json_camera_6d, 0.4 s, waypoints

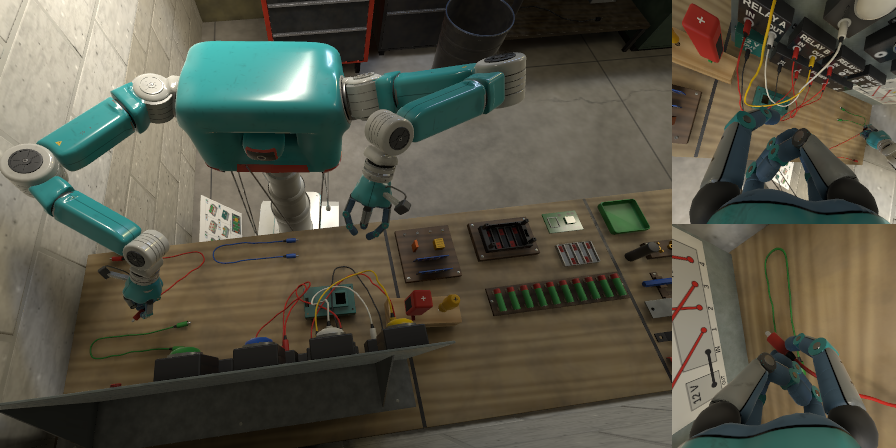R -490 217 871, -36 76 55, 66 -20 72, 0, tips 0 22 80, 11 0 123, 0 -7 98, -11 0 123. L 55 17 726, -19 86 48, -23 44 -87, 0, tips 0 -22 80, 15 0 123, 0 8 98, -15 0 123. Base. Camera 1860, 1 -42 -91
{"right": {"position": [-0.490, 0.217, 0.871], "rotation": [-0.656, -0.623, 0.426, 0.662, -0.203, 0.721], "gripper": 0.000, "thumb": [0.000, 0.022, 0.080], "index": [0.011, 0.000, 0.123], "middle": [0.000, -0.007, 0.098], "ring": [-0.011, 0.000, 0.123]}, "left": {"position": [0.055, 0.017, 0.726], "rotation": [0.954, 0.275, -0.120, -0.235, 0.439, -0.867], "gripper": 0.000, "thumb": [0.000, -0.022, 0.080], "index": [0.015, 0.000, 0.123], "middle": [0.000, 0.008, 0.098], "ring": [-0.015, 0.000, 0.123]}, "base": [0.000, 0.000, 0.000]}

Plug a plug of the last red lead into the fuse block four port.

{"right": {"position": [-0.442, 0.221, 0.872], "rotation": [-0.822, -0.425, 0.379, 0.533, -0.343, 0.773], "gripper": 0.000, "thumb": [0.000, 0.024, 0.085], "index": [-0.006, 0.000, 0.113], "middle": [0.000, -0.017, 0.087], "ring": [0.007, 0.000, 0.112]}, "left": {"position": [0.056, 0.017, 0.726], "rotation": [0.954, 0.275, -0.120, -0.235, 0.439, -0.867], "gripper": 0.000, "thumb": [0.000, -0.023, 0.085], "index": [0.015, 0.000, 0.123], "middle": [0.000, 0.017, 0.087], "ring": [-0.015, 0.000, 0.123]}, "base": [0.000, 0.000, 0.000]}
